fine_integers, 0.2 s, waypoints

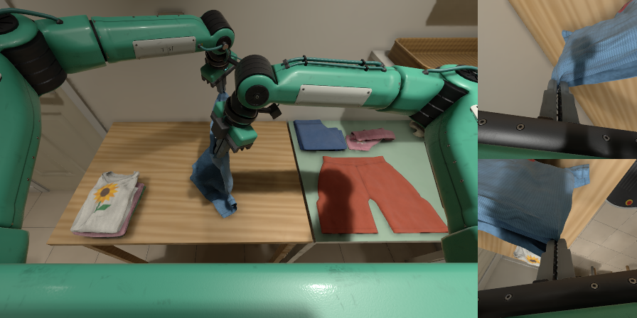R 448 47 304, -1 37 -93, -84 -51 -19, 2. L 730 59 302, 33 3 -95, -71 67 -22, 3. Base. Head 0 53. Camera 131 -1 693, 60 0 -80, 0 -100 0
44782,4723,30393,-24659,13327,2701,238,73010,5917,30244,-11554,25762,-1563,309,0,0,0,-14,9213

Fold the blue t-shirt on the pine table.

44769,2199,27836,-24646,13302,2719,413,73040,3459,27643,-11557,25654,-1725,135,-3,6,-2,-33,9215
